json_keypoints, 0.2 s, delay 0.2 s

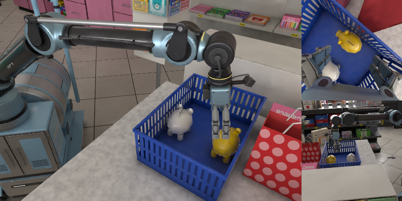R 746 861 891, 6 17 -98, 94 -35 0, 120. Camera 1239 546 1392, -78 14 -61, 17 98 1
{"arm": {"points": [738.0, 841.2, 1009.2, 680.2, 886.0, 891.2, 811.0, 836.6, 891.2]}}

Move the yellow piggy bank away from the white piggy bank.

{"arm": {"points": [733.2, 857.1, 943.6, 674.6, 901.2, 825.6, 806.2, 853.7, 825.5]}}
